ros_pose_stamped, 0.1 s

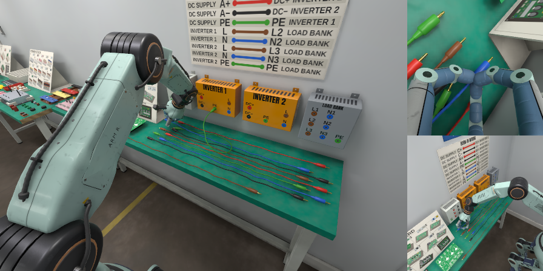R 571 341 36, 9 60 -79, 91 27 31, 1, tips 0 -9 133, 5 3 130, -8 6 134. Camera -2 -275 519, 66 47 -58, 55 -84 -6
pose: {position: {x: 0.5713, y: 0.3407, z: 0.0358}, orientation: {x: -0.528, y: -0.786, z: -0.290, w: 0.141}}
gripper: {position: 0.0006}
thumb: {thumb_x: 0.0000, thumb_y: -0.0090, thumb_z: 0.1334}
index: {index_x: 0.0047, index_y: 0.0031, index_z: 0.1303}
middle: {middle_x: -0.0082, middle_y: 0.0062, middle_z: 0.1336}

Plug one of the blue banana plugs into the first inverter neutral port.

pose: {position: {x: 0.5694, y: 0.3381, z: 0.0478}, orientation: {x: -0.528, y: -0.786, z: -0.290, w: 0.141}}
gripper: {position: 0.0000}
thumb: {thumb_x: 0.0000, thumb_y: 0.0020, thumb_z: 0.1252}
index: {index_x: -0.0043, index_y: -0.0028, index_z: 0.1231}
middle: {middle_x: 0.0048, middle_y: -0.0027, middle_z: 0.1224}
